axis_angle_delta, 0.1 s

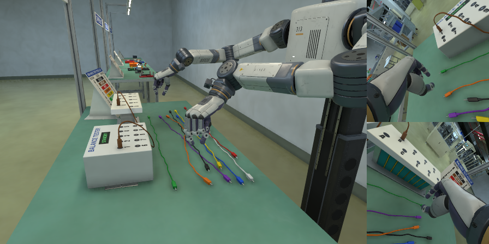R 614 -438 171, 10 -16 -98, 98 -14 13, 10, tips 15 29 124, 15 64 125, 6 44 73, -10 40 66, -22 39 59. L 588 149 142, 6 14 -99, -97 -22 -9, 10, tips 15 -29 124, 15 -65 125, 6 -43 73, -10 -40 66, -22 -40 59. Camera 781 760 421, -22 -92 -33, -97 24 0

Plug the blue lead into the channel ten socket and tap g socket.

right position: -4.7 -2.9 -3.0; rotation: -0.93 0.19 0.30 15.2; gripper: 1.0; thumb: 0.0 0.0 0.0; index: 0.0 0.0 0.0; middle: 0.0 0.0 0.1; ring: 0.0 0.0 0.0; little: 0.0 0.0 0.1
left position: -5.3 1.0 -2.0; rotation: 0.93 0.26 -0.24 15.4; gripper: 1.0; thumb: 0.0 0.0 0.0; index: 0.0 0.0 0.0; middle: 0.0 0.0 0.1; ring: 0.0 0.0 -0.1; little: 0.1 0.0 0.1
